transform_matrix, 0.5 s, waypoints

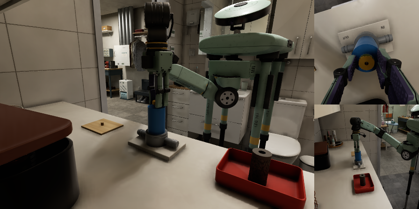R 702 -18 167, 0 0 -100, 12 99 0, 36. Base. Camera 1092 362 297, -69 -67 -26, -70 72 0
matrix: -0.992 0.123 0.001 0.702 0.123 0.992 0.001 -0.018 0.000 0.001 -1.000 0.167; gripper: 0.036
base: 0.000 0.000 0.000

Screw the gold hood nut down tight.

matrix: -1.000 0.020 0.002 0.702 0.020 1.000 0.003 -0.018 -0.002 0.003 -1.000 0.166; gripper: 0.020
